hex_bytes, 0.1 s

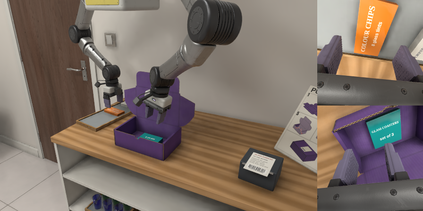R -19 408 865, -17 98 12, -78 -21 59, 45. L -254 505 1262, 0 100 0, 57 0 82, 84. Base. Camera 581, 0 38 92, 100 1 0

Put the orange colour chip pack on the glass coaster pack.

8008008008008008008428138028898008028151B0800800800
